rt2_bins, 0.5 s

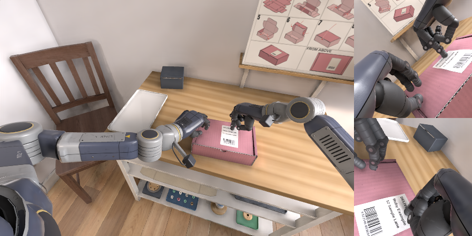R 561 -99 856, -2 27 -96, 72 67 17, 0, tips 21 43 80, 18 43 123, 6 43 75, -10 41 66, -22 39 60. L 518 12 862, 48 -32 -82, -68 45 -58, 10, tips 15 -36 124, 24 -61 125, 6 -61 125, -10 -40 66, -21 -39 59. Base. Head 12 46. Camera 108 17 1337, 68 14 -72, 21 -98 0

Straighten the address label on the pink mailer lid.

0 108 116 128 128 128 128 255 128 128 128 127 134 130 128 128 128 128 128 128 128 128 128 128 129 128 128 128 128 146 128 131 127 128 128 128 128 128 128 128 128 128 128 128 128 128 128 128 128 128
